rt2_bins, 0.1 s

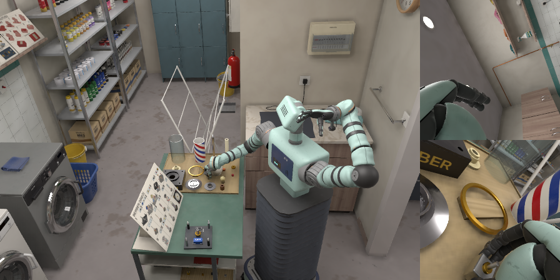R 301 -467 887, 0 1 -100, 3 -100 -1, 21, tips 13 23 104, 20 56 105, 5 56 105. L 153 256 1630, 81 55 -21, -58 69 -44, 81, tips 13 10 103, 18 -89 104, 3 -90 105. Base. Camera 922 1086 2340, -32 -76 -57, -91 42 -6

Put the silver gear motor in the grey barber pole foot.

0 130 132 135 128 128 133 236 128 128 128 128 127 127 128 127 128 128 128 128 128 128 128 0 128 128 128 128 128 128 128 128 128 128 128 128
